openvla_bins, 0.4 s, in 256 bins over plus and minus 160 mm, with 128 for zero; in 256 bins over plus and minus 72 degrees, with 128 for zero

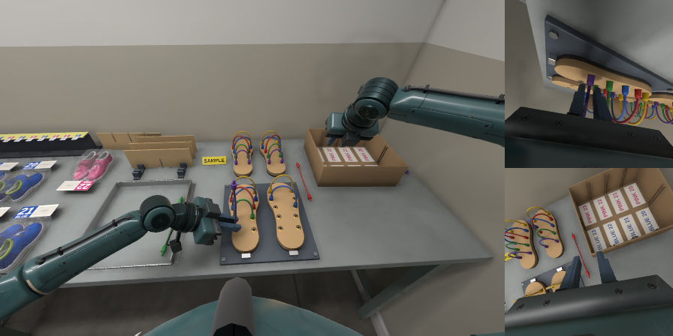R 249 -76 579, 6 27 96, 99 10 -9, 30. L -49 155 544, 72 29 63, -36 -61 70, 15. Base. Camera 539, 0 -75 -66

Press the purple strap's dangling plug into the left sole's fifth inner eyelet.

128 128 128 128 128 128 69 118 124 118 128 128 128 50 128 128 128
